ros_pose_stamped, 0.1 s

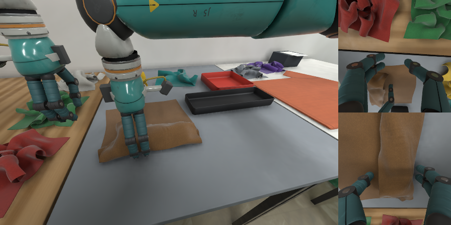R 409 13 23, 0 0 -100, -100 -5 0, 93, tips 0 -56 146, 12 54 147, -12 55 147. L 474 162 77, -1 0 -100, 100 0 -1, 42, tips 0 30 145, 12 -29 147, -12 -29 147. Base. Head -12 38. Camera 193 -18 247, 77 -17 -61, -21 -98 0
right_pose: {position: {x: 0.4088, y: 0.0126, z: 0.0231}, orientation: {x: 0.726, y: -0.688, z: -0.001, w: 0.003}}
right_gripper: {position: 0.0931}
right_thumb: {thumb_x: 0.0000, thumb_y: -0.0558, thumb_z: 0.1458}
right_index: {index_x: 0.0115, index_y: 0.0542, index_z: 0.1468}
right_middle: {middle_x: -0.0115, middle_y: 0.0546, middle_z: 0.1467}
left_pose: {position: {x: 0.4735, y: 0.1621, z: 0.0768}, orientation: {x: -0.708, y: -0.706, z: 0.002, w: 0.002}}
left_gripper: {position: 0.0420}
left_thumb: {thumb_x: 0.0000, thumb_y: 0.0302, thumb_z: 0.1454}
left_index: {index_x: 0.0115, index_y: -0.0288, index_z: 0.1468}
left_middle: {middle_x: -0.0115, middle_y: -0.0290, middle_z: 0.1469}
base: {forward: 0.0000, left: 0.0000, turn_left: 0.000}
head: {pan: -0.211, tilt: 0.661}

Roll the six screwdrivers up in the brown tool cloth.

right_pose: {position: {x: 0.4105, y: 0.0124, z: 0.0375}, orientation: {x: 0.726, y: -0.688, z: -0.001, w: 0.003}}
right_gripper: {position: 0.0932}
right_thumb: {thumb_x: 0.0000, thumb_y: -0.0553, thumb_z: 0.1457}
right_index: {index_x: 0.0115, index_y: 0.0539, index_z: 0.1467}
right_middle: {middle_x: -0.0115, middle_y: 0.0539, middle_z: 0.1465}
left_pose: {position: {x: 0.4707, y: 0.1617, z: 0.0778}, orientation: {x: -0.708, y: -0.706, z: 0.002, w: 0.002}}
left_thumb: {thumb_x: 0.0000, thumb_y: 0.0297, thumb_z: 0.1453}
left_index: {index_x: 0.0115, index_y: -0.0287, index_z: 0.1468}
left_middle: {middle_x: -0.0115, middle_y: -0.0294, middle_z: 0.1470}
base: {forward: 0.0000, left: 0.0002, turn_left: 0.000}
